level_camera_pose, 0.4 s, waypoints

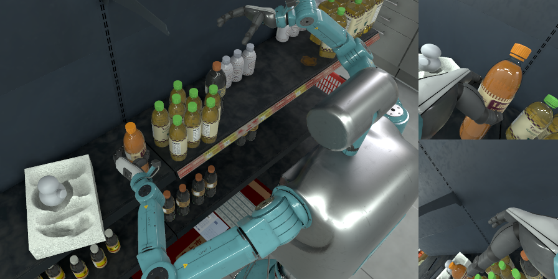R 98 729 1000, -76 34 -56, -60 0 80, 96, tips 15 -12 123, 21 106 124, 4 106 125. L -202 1050 781, 16 35 92, 98 1 -18, 57, tips 15 -11 124, 20 -83 125, 4 -84 125. Camera 1197, 3 78 62, 100 -4 0
R524682500424534444440500580096t500500500i500500500m500500500 L450763445516535592598501482057t500500500i500500500m500500500

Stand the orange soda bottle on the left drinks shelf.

R525682500i500499500 L450767445515537592598503482042t505473496i500518498m501509498
